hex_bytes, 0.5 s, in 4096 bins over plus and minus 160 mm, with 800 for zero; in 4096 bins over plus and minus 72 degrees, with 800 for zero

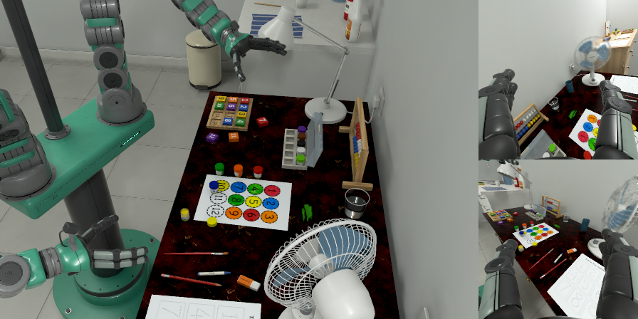R -254 782 622, 79 21 57, 60 -14 -79, 126, tips 0 -75 146, 12 74 147, -12 74 147. L 63 647 1146, 57 8 -82, -79 32 -52, 126, tips 0 75 145, 12 -74 147, -12 -74 147. Camera 1826, 0 67 75, 100 0 0

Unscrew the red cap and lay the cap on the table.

8717588A380188A8F126380089A8008007608038007608026EB6F683484B78F7F327B8007638018008AB8048008AB804
